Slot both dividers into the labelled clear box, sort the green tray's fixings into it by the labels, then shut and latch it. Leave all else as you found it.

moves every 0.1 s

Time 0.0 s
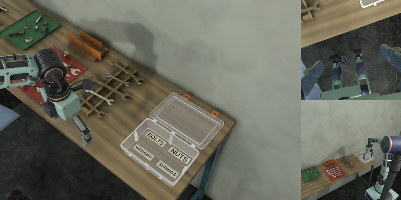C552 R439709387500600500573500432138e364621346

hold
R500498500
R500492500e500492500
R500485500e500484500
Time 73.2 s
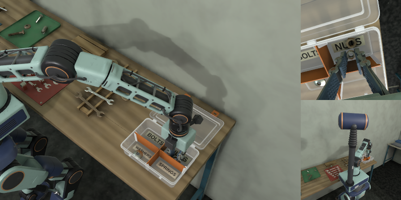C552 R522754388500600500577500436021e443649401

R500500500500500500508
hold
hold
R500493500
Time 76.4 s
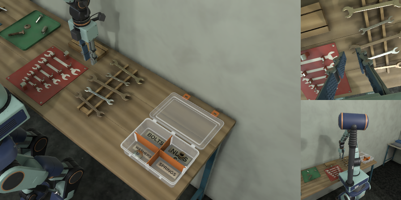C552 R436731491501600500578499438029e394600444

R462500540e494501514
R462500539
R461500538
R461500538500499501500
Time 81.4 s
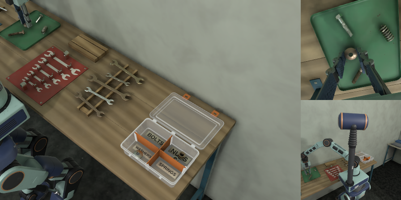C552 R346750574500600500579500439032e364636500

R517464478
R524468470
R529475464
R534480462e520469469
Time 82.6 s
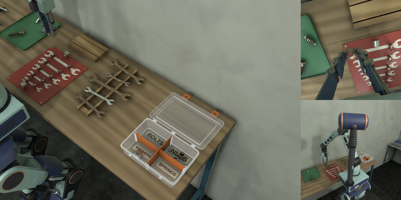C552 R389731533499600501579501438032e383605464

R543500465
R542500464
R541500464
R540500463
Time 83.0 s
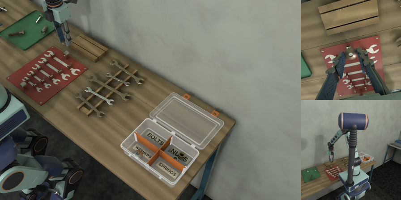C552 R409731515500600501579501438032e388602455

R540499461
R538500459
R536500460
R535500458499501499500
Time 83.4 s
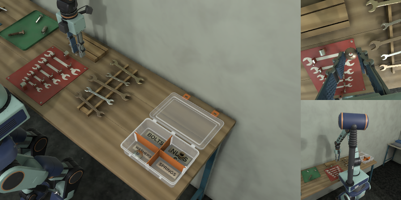C552 R426731498500600501579501438032e391600446

R534500457
R533500455
R531499455
R529499454
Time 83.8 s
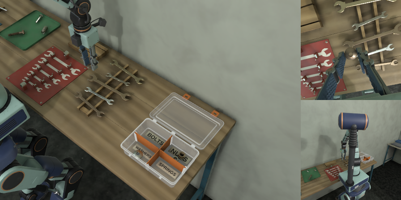C552 R439731481500600500578500438032e394599439

R528500453
R527501452
R526501451e509501481
R525500451
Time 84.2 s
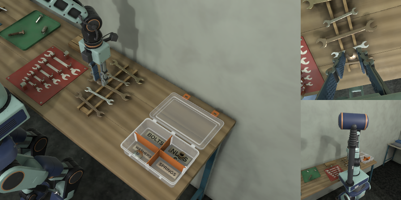C552 R453731458500600500578500438032e397599431

R525499451500501500500
R524500452
R524500451
R525500450
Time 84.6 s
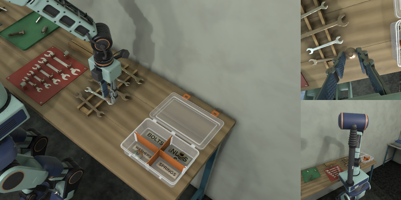C552 R463731437500600501578501437032e402601423

R526500451
R526501452
R528500453
R530501453
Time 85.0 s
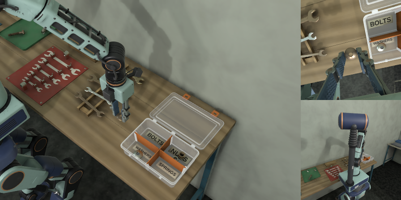C552 R475731416500600501578501437032e409605415

R532501455
R532501459
R529502464499501499500
R521508474
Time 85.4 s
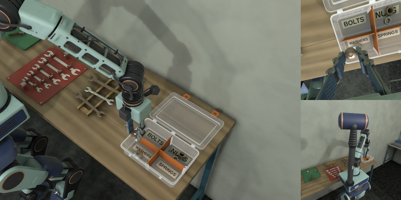C552 R489731398500600501577501437032e418612408

R511513486
R504510495
hold
hold
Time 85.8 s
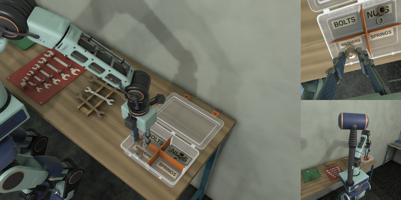C552 R492735394500600500577500436032e421615406

hold
hold
R500509500
R500518500500500501500
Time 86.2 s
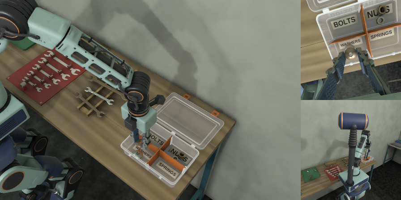C552 R491738394500600500577500436032e421616406

R499526500
R500527500
R500525500
R500522500
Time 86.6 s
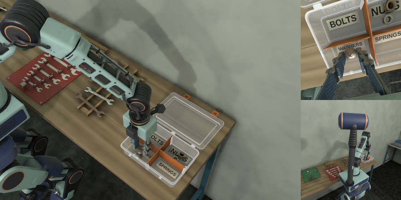C552 R492749394499600500577501436032e426621405

R499516500
R499511500
R500505500
hold
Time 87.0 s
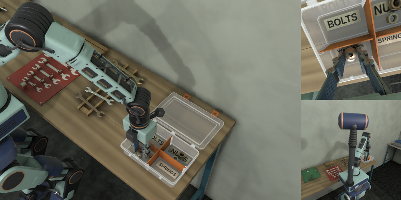C552 R491753394499600500577500436032e429624405

hold
hold
R500500500500500500510
R500500500500500500507
hold
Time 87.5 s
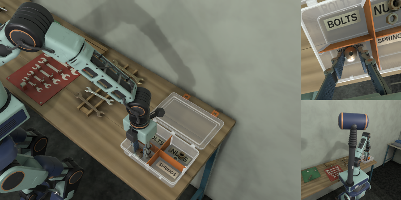C552 R491753394499600500577500436039e429624405

hold
R500493500
R500481500
R499467500
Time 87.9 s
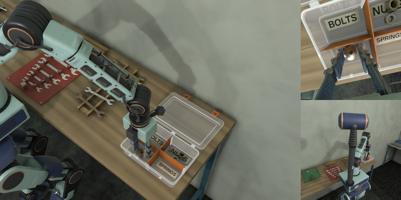C552 R492749394500600500577500436039e427622405

R498456501
R492457509500501500500
R481467523500502500500
R471481535500503500500
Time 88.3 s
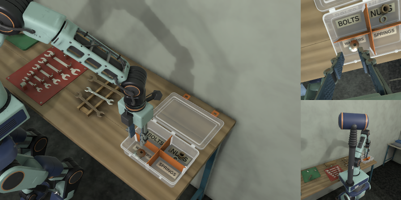C552 R489734397500600500576500436039e417611409

R467492541500504500500
R467499544500504501500
R468501546500504501500e481487516
R471501548500505501500
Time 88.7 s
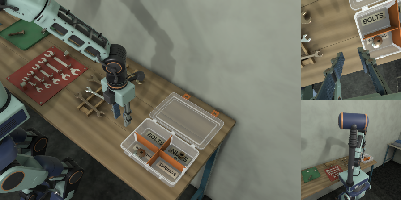C552 R473731417500600499572499431039e407603417

R474500549500505500500
R476500550501504500500
R476500550501504501500
R476500549500504501500
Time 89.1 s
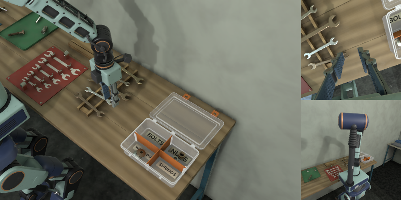C552 R462731439501600499567499426039e400600425

R477500550500504500500
R477500550501504500500
R475500550501505501500
R474500550501505501500
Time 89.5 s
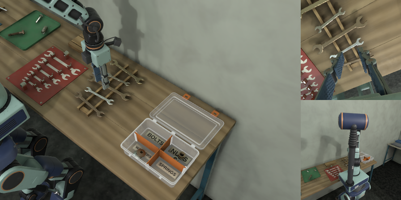C552 R451731460500600499562499422039e396599433

R473500549501504500500
R472500547501504500500
R469500546500505500500
R467500545500505501500
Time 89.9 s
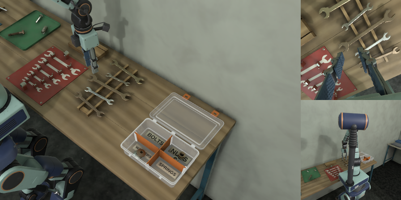C552 R439731481501600499557499418039e392599441

R466500544501504501500
R465500542501504500500
R463500540501504500500
R461500539501504500500
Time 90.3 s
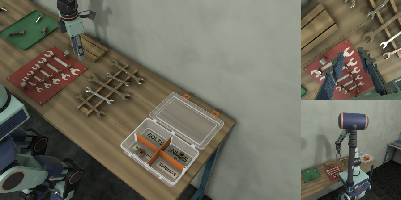C552 R425731497500600499552499415039e388599448

R459500538501505500500
R458500535500505500500
R456500534500504501500e492504515
R454501532501504501500e492504515
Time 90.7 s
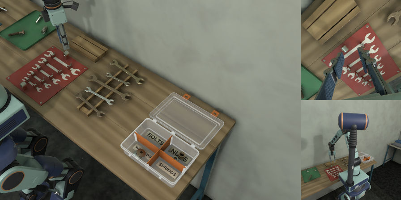C552 R405731515500600499545499411039e383601456

R455500531501504500500
R453500531501504500500
R453500530501505501500
R454500529500505501500
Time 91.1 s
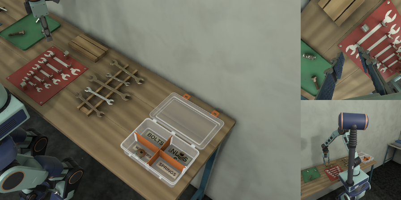C552 R387731526501600500540499408039e377603463

R454500530500504500500
R454501532501504500500
R456501533501504500500
R458501535500504501500
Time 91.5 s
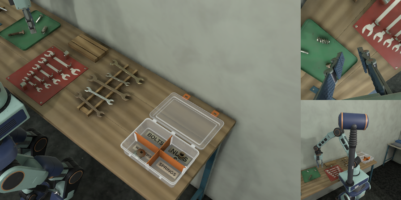C552 R367731540501600499534499406039e370608473

R460502537500504501500
R462503538501504500500
R466502538501504500500
R474505531501504500500
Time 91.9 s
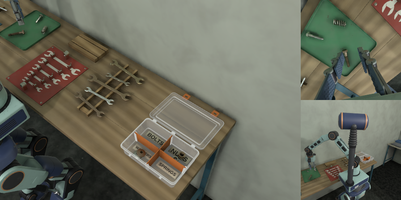C552 R348731558501600499527499404039e362617485

R484512519
R492513508
R498507503
hold
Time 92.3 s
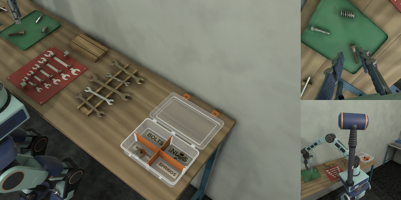C552 R343735563501600499525499403039e359622490

hold
hold
R495508496500501501486e502501501
R490517493500502501500e499503503
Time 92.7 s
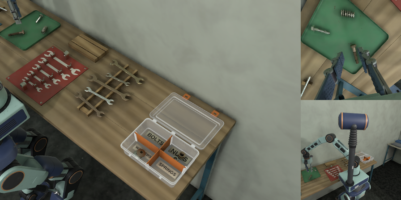C552 R343737563500600500525500403039e360622490

R488525492500502500500e495506505
R488528493501502500500
R492528495
R497525498
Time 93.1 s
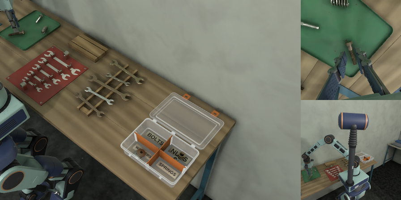C552 R338748560500600500522500402025e357626493

R499519499
R500513499
R500506500
hold
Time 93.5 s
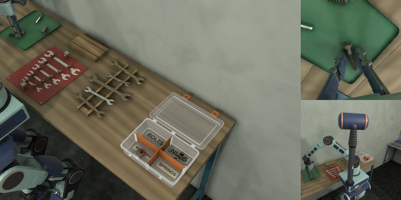C552 R338754560500600500522500402025e357629495

hold
hold
R500499500500500500474
hold
R500500500
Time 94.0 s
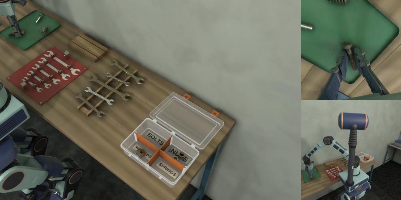C552 R338754560500600500522500402020e357628495

hold
hold
hold
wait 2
R501488500
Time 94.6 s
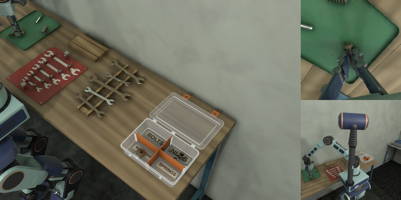C552 R338754560500600500522500402010e357629495

R503475498500501500500
R511465490500502500500
R521464480500503500500
R531467472499505500500
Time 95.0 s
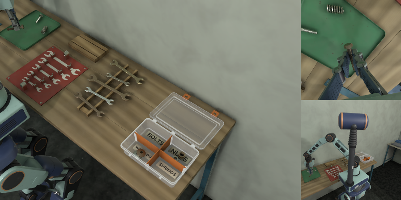C552 R341743557500600501520501402010e360619487

R536474468499506500500
R540481466499507500500
R542485466499507500500
R545490469499506500500
